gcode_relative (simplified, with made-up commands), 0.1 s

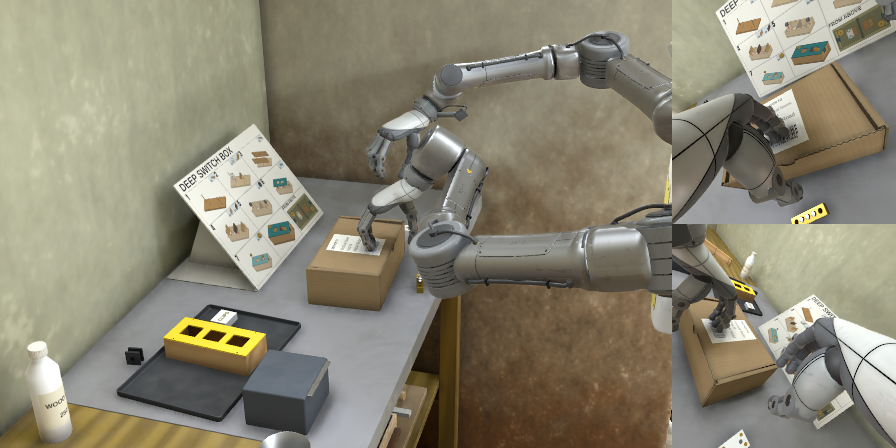R 747 -316 1068, 13 22 -97, 62 74 25, 40, tips 14 23 134, 25 79 135, 7 78 135, -12 79 131. L 675 -142 993, -4 -5 -100, -92 -39 5, 66, tips 12 -9 134, 25 -92 135, 6 -91 135, -11 -93 131. Base. Camera 34 1345 1803, 42 -80 -43, -90 -44 -4

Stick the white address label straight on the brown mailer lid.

T1 G91 G1 X0.0 Y0.0 Z0.0 A0.0 B0.0 C0.0 S39.9
T2 G91 G1 X11.8 Y2.2 Z0.6 A0.0 B0.0 C0.0 S64.8
